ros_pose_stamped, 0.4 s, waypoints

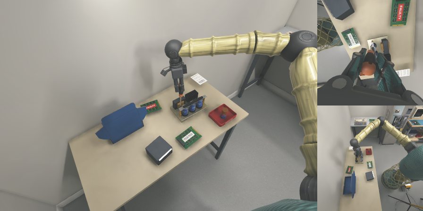R 766 -300 319, -10 -6 -99, 77 -63 -4, 31. Base. Camera 290 169 970, 53 -35 -77, -63 -77 -9
pose: {position: {x: 0.7656, y: -0.3004, z: 0.3193}, orientation: {x: 0.901, y: 0.429, z: -0.059, w: 0.008}}
gripper: {position: 0.0310}
base: {forward: 0.0000, left: 0.0000, turn_left: 0.000}

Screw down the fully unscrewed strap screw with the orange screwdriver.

pose: {position: {x: 0.7568, y: -0.2984, z: 0.3193}, orientation: {x: 0.627, y: 0.776, z: -0.049, w: 0.033}}
gripper: {position: 0.0000}
base: {forward: -0.0002, left: 0.0000, turn_left: 0.000}
